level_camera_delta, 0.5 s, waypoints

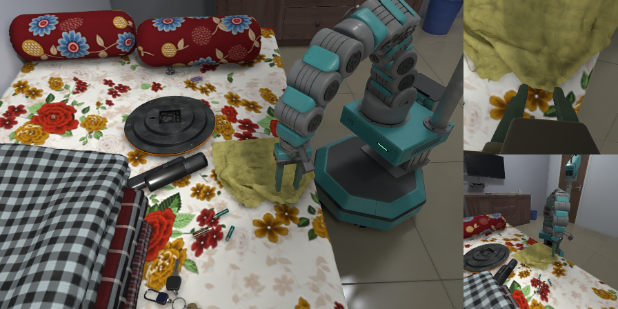R 136 705 601, 0 100 0, 99 0 14, 35. Camera 771, -1 70 71, 100 1 0

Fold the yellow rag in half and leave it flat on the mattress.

R500506499500513500500
